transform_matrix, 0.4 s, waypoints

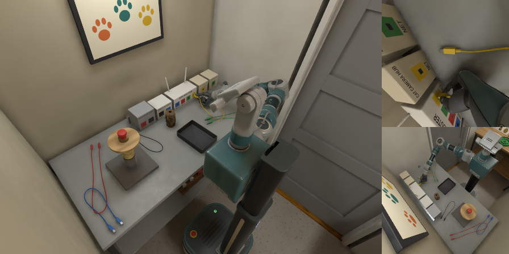R 614 -385 47, 92 40 -4, 2 -13 -99, 0, tips 15 40 123, 15 60 126, 6 45 63, -10 43 56, -22 42 51. Base. Camera -170 475 961, 48 -49 -73, -70 -71 2
matrix: 0.399 0.016 0.917 0.614 -0.909 -0.128 0.398 -0.385 0.124 -0.992 -0.037 0.047; gripper: 0.000; thumb: 0.015 0.040 0.123; index: 0.015 0.060 0.126; middle: 0.006 0.045 0.063; ring: -0.010 0.043 0.056; little: -0.022 0.042 0.051
base: 0.000 0.000 0.000

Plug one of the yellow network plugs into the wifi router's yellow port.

matrix: 0.394 0.022 0.919 0.625 -0.910 -0.130 0.394 -0.385 0.128 -0.991 -0.031 0.049; thumb: 0.022 0.080 0.098; index: 0.026 0.016 0.098; ring: -0.010 0.043 0.055
